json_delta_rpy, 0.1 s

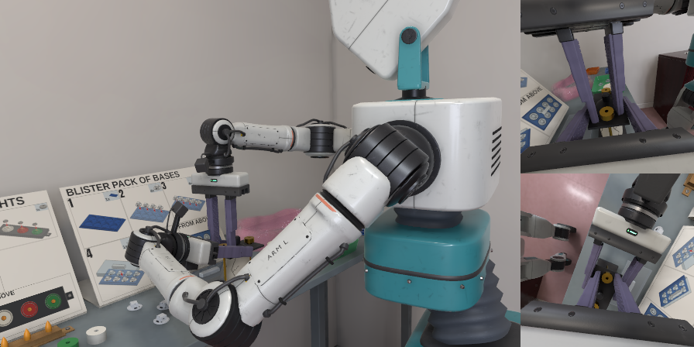R 486 51 130, 0 0 -100, 100 8 0, 33. L 479 14 107, -16 -95 -26, -99 17 0, 72. Base. Camera -132 840 439, 54 -83 -15, -84 -54 -4

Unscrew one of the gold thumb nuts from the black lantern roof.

{"right": {"grip": 0.06}, "left": {"grip": 0.48}}
